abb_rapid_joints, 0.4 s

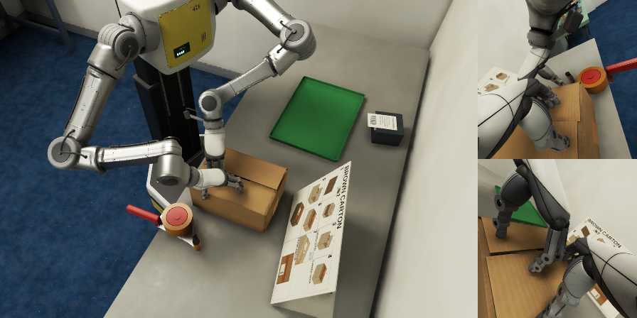R joints 11 58 -22 124 69 -53 -14, 531 -258 916, 11 16 -98, 55 82 19, 104, tips 9 -10 133, 25 112 135, 6 114 135, -12 113 131. L joints 90 12 -104 113 34 -64 102, 446 -214 933, -1 1 -100, -77 63 1, 68, tips 12 -10 134, 25 -93 135, 6 -93 135, -11 -94 131. Torso joints 781. Base. Camera 1049 -687 1992, -42 42 -80, 72 70 -1
T_ROB_R: MoveAbsJ [11.5,57.6,-22.4,124.5,69.3,-53.1,-14.5], vmax, fine, tool0;
T_ROB_R: g_MoveTo 103.7;
T_ROB_R: Set_thumb [8.7,-10.4,132.9];
T_ROB_R: Set_index [25.4,111.9,134.6];
T_ROB_R: Set_middle [6.5,114.0,135.0];
T_ROB_R: Set_ring [-11.6,113.5,131.2];
T_ROB_L: MoveAbsJ [90.0,11.6,-104.1,112.7,33.9,-63.9,102.3], vmax, fine, tool0;
T_ROB_L: g_MoveTo 67.6;
T_ROB_L: Set_thumb [11.9,-9.7,133.8];
T_ROB_L: Set_index [24.5,-93.5,135.1];
T_ROB_L: Set_middle [6.5,-93.5,135.2];
T_ROB_L: Set_ring [-11.4,-93.8,131.3];
Set_torso [780.8];
Set_base [0.0,0.0,0.0];

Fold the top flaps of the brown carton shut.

T_ROB_R: MoveAbsJ [12.4,57.4,-23.5,123.5,68.5,-54.7,-13.5], vmax, fine, tool0;
T_ROB_R: g_MoveTo 92.2;
T_ROB_R: Set_thumb [9.2,-10.7,133.0];
T_ROB_R: Set_index [24.6,112.7,134.5];
T_ROB_R: Set_middle [4.4,104.6,137.0];
T_ROB_R: Set_ring [-11.8,113.6,131.8];
T_ROB_L: MoveAbsJ [88.4,11.0,-105.0,111.3,31.8,-63.7,102.6], vmax, fine, tool0;
T_ROB_L: g_MoveTo 63.6;
T_ROB_L: Set_thumb [12.9,-13.7,134.9];
T_ROB_L: Set_index [24.9,-92.9,135.2];
T_ROB_L: Set_middle [6.5,-93.6,135.1];
T_ROB_L: Set_ring [-11.4,-94.4,131.3];
Set_torso [780.0];
Set_base [0.1,0.0,0.0];
